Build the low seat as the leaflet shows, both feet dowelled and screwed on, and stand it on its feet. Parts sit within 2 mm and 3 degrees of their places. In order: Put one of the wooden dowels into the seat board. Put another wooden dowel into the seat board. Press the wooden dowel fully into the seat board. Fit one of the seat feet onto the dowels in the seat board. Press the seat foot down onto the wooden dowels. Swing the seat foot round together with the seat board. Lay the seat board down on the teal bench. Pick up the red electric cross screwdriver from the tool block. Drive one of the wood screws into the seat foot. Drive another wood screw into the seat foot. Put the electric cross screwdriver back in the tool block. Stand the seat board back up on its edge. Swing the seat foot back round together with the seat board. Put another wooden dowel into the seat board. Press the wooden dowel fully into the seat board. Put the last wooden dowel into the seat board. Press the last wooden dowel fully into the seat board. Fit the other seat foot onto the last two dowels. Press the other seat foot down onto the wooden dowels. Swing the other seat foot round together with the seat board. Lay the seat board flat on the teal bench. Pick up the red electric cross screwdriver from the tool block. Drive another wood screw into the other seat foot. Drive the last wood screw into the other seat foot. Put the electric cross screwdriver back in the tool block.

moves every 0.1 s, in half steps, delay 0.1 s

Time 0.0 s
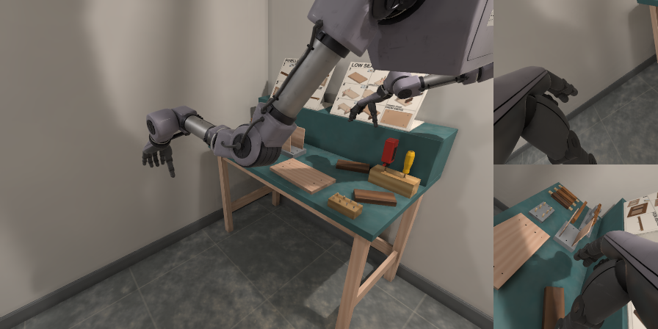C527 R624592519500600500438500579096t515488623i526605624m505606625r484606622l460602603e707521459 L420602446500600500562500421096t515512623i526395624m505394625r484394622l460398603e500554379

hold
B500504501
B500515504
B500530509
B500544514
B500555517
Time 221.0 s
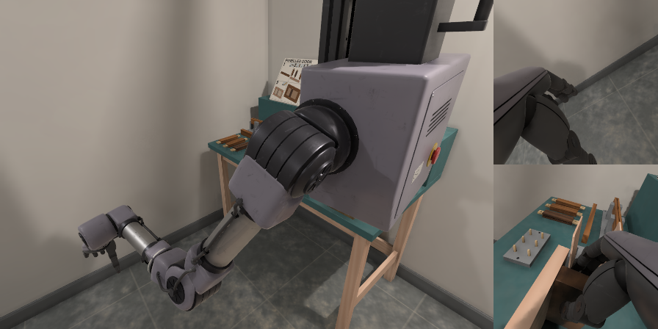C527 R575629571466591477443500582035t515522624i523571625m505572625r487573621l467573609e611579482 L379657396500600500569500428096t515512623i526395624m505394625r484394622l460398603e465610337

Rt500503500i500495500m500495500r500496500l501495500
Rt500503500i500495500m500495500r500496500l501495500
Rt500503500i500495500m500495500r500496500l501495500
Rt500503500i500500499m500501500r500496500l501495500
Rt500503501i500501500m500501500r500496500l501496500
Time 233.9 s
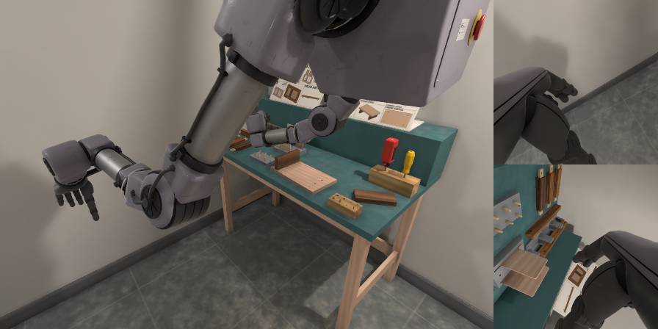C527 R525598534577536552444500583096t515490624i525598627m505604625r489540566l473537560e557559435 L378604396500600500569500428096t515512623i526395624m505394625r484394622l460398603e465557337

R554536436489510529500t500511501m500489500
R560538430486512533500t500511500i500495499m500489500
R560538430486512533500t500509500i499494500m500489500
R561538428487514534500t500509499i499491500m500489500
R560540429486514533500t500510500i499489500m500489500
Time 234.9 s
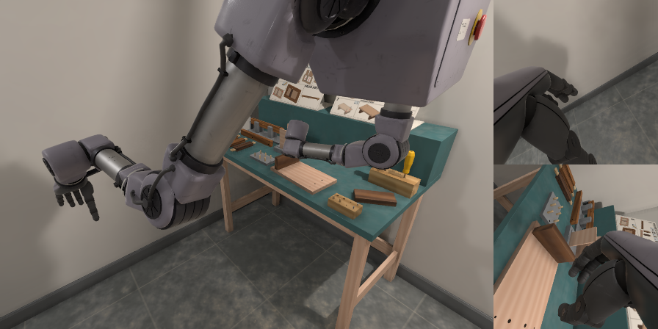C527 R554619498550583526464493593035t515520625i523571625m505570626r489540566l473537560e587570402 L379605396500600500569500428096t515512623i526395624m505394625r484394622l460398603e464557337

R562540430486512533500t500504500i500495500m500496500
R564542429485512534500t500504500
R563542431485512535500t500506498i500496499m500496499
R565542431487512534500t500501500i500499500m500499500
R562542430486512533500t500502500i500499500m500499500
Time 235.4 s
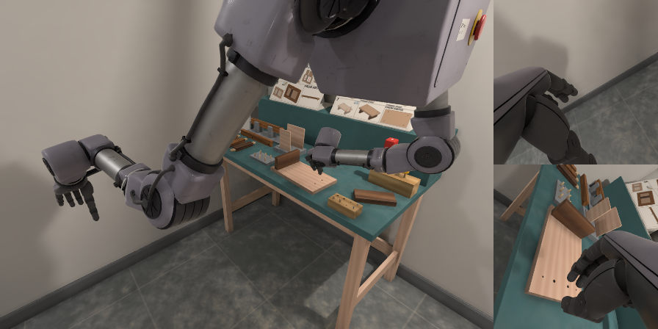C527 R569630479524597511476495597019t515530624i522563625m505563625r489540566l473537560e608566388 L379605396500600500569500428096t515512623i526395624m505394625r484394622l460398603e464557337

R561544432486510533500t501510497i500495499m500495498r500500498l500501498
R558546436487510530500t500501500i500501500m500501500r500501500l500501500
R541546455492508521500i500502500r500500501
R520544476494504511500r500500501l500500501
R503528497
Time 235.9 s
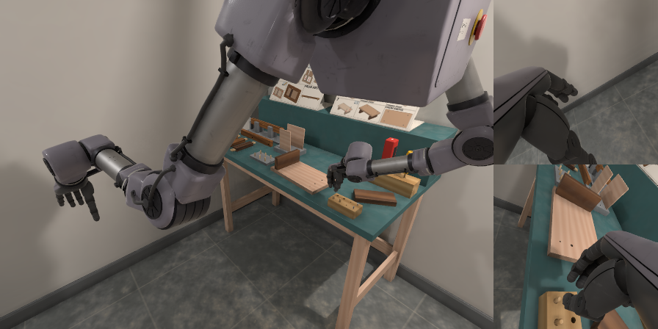C527 R581642464501600500485500599017t515531624i522564625m505563625r489540566l473538559e627558381 L379605396500600500569500428096t515512623i526395624m505394625r484394622l460398603e464557337

R499510503500500500500
hold
R500500500
hold
R500506500
R499514498
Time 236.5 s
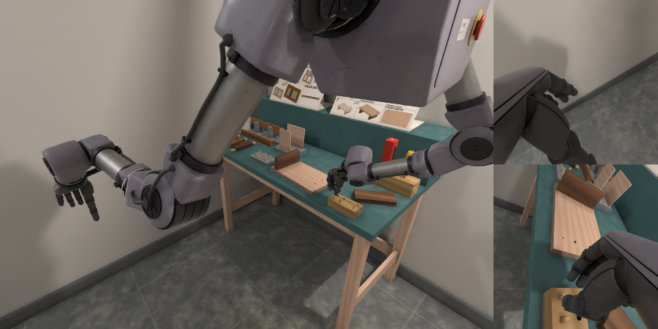C527 R581644464500600500485500599019t515530624i522564625m505564625r489540566l473538559e627558382 L379605396500600500569500428096t515512623i526395624m505394625r484394622l460398603e465557337

R499520498
R499520498
R500520500
R499520498
R499514498
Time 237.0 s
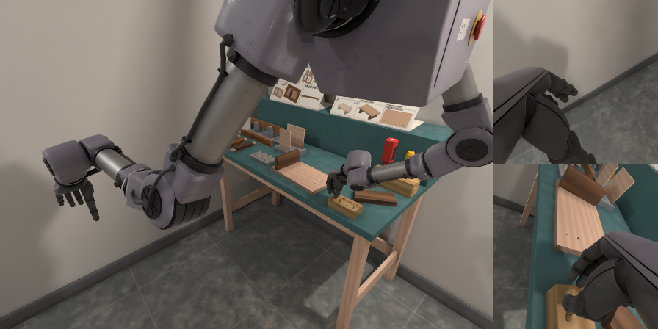C527 R581648463500600500485500599019t515530624i522564625m505564625r489540566l473538559e625559383 L379605396500600500569500428096t515512623i526395624m505394625r484394622l460398603e465557337

R500506500
hold
hold
Rm500499500
R501498502t500504500i500497500m500496500
Rt500505500i500496500m500495500
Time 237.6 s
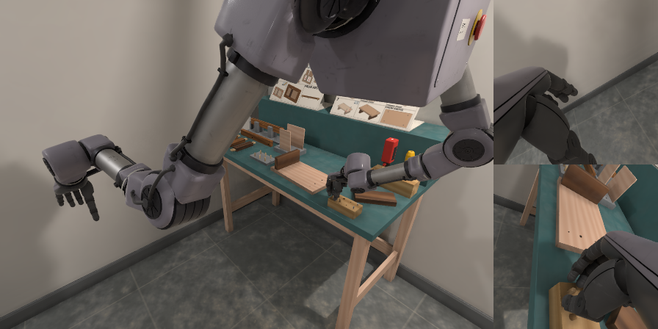C527 R581651463500600500485500599019t515530624i522564625m505564625r489540566l473538559e625560383 L379605396500600500569500428096t515512623i526395624m505394625r484394622l460398603e465557337

Ri500496500m500495500
Rt500504500i500496500m500495500
Rt500504500i500496500m500495500
Rt500504500i500496500m500495500
Rt500504500i500495500m500495500
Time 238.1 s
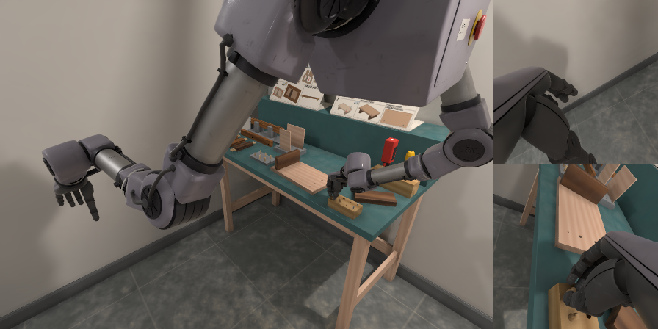C527 R581650464500600500485500599008t515536624i522559625m505557625r489540566l473538559e625560383 L379605396500600500569500428096t515512623i526395624m505394625r484394622l460398603e465557337

R500496500t500499500i500495500m500495500
R500490500t500499500i500495500m500500499
R499484498t500504499i500499500m500498499
R501480497t500509498i500499499m500498499r500500498l500500498
R499474498t500507498i500501499r500500497
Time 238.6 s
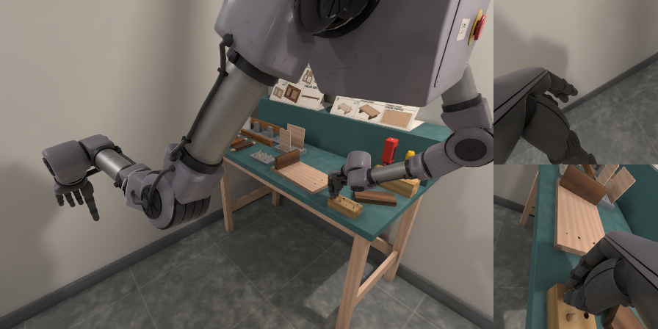C527 R581649464500600500485500599002t515536625i521553626m505553625r489540566l473538559e625559383 L379605396500600500569500428096t515512623i526395624m505394625r484394622l460398603e465557337

R500470500i500499499m500497499l500500497
R499468507500502500500i500498499m500496498r500500497
R501466517502504499500r500501498l500500498
R500474544502508499500r500501498
R500490577504512500500
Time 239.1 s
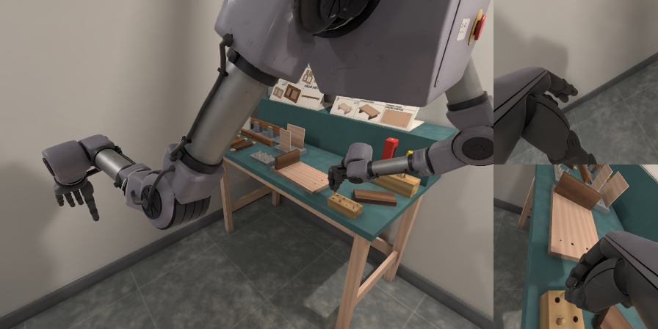C527 R581641465500600500486500599000t515539624i521554625m505553626r489540562l473538556e628558381 L379605396500600500569500428096t515512623i526395624m505394625r484394622l460398603e465557337

R500504601506516499500
R503510611506518499500
R502512609506520499500
R501510607506518499500t500505499m500496498r500500499l500501499
R499514604506518499500
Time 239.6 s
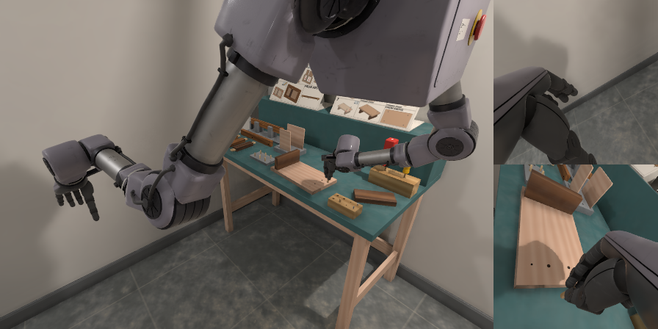C527 R581641486500600504498496600000t515539624i521554625m505553626r489541561l473538555e625563400 L379605396500600500569500428096t515512623i526395624m505394625r484394622l460398603e465557337

R501522592506516499500l500501499
R501530565504512500500r500501499l500500499
R500536533
R501528506
R500516496
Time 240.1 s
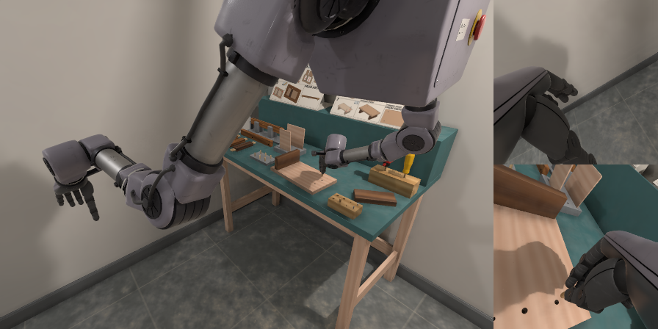C527 R582647509501600508512492599000t515539624i521554625m505553626r488542559l473539554e616567417 L379604396500600500569500428096t515512623i526395624m505394625r484394622l460398603e465557337

Rt500504499
R500500500i500499500
Rr500499501l500500501
R500502500501500497500
R499504498504500494500
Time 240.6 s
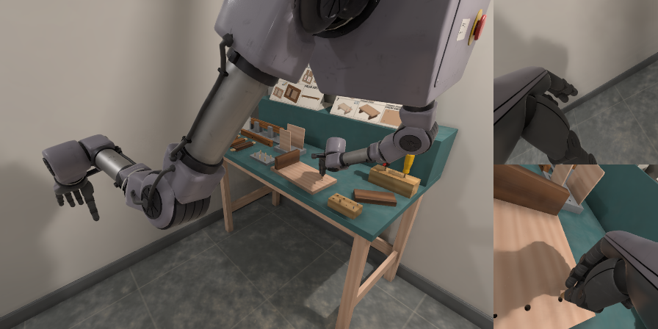C527 R582650509501600508512492599000t515539625i521554625m505553626r488542559l473539554e614567417 L379605396500600500569500428096t515512623i526395624m505394625r484394622l460398603e465557337

R498506496507500490500
R498508496508500488500
R499506498506500489500
hold
R500500500
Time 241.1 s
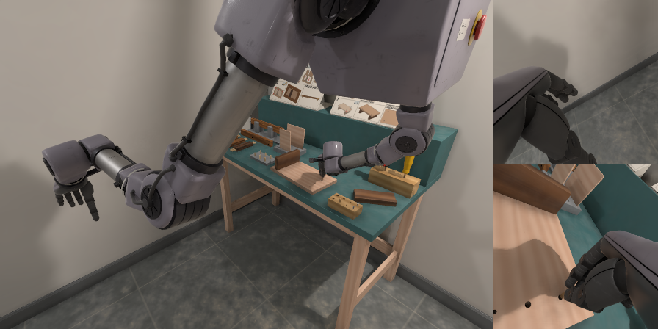C527 R582651508509599513511486598000t515539625i521554625m505553626r488541560l473539555e611568416 L378605396500600500569500428096t515512623i526395624m505394625r484394622l460398603e465557337

hold
hold
R500500500497500503500
R501500502494500505500
R503498501492500506500
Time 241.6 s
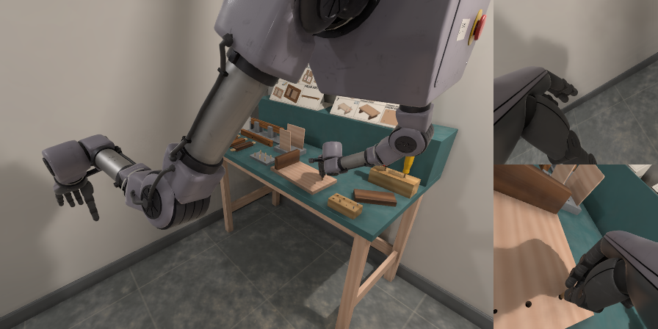C527 R582651508509599512511487599000t515539625i521554625m505553626r488541560l473539555e611568416 L379605396500600500569500428096t515512623i526395624m505394625r484394622l460398603e465557337

R501498502491500504500
R500502500
R498504501
R499506498
R500506500
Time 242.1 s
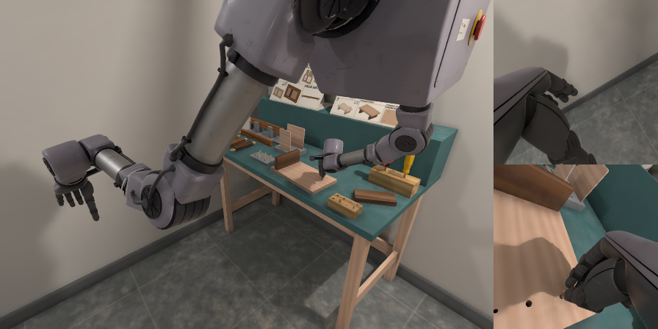C527 R582651508506600507511492599000t515539625i521554625m505553626r488541560l473539555e612568417 L379605396500600500569500428096t515512623i526395624m505394625r484394622l460398603e465557337

R500508500
R500506500
hold
Rt500506498m500498499
Ri500498499
Rr500500499l500500499
Rt500505498
Rt500502500i500499500m500499500r500501500l500500499
Rt500499500i500501500m500501500r500500501l500500501
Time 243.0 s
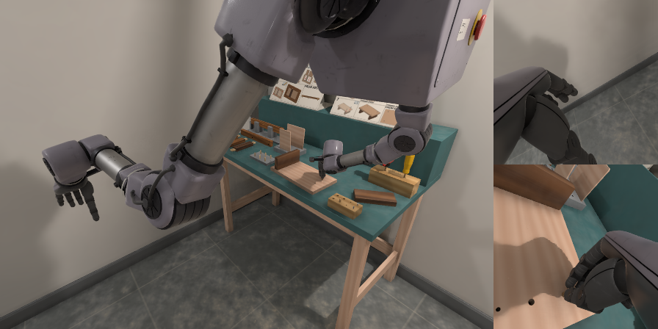C527 R582652508507600507511492599000t515538625i521554625m505552625r488541560l473539554e611568418 L379605396500600500569500428096t515512623i526395624m505394625r484394622l460398603e465557337

Rl500500501
Rt500499500i500502500m500501500
R500502500t500499500i500502500m500502500
Rt500497500i500504500m500504500
Rt500493500i501507501m500509500r500500501l500500501
Rt500492500i501508501m500510500r500499503l500499503
Rm500507500r500499504l500499504
Rt500498500i500503500r500499504
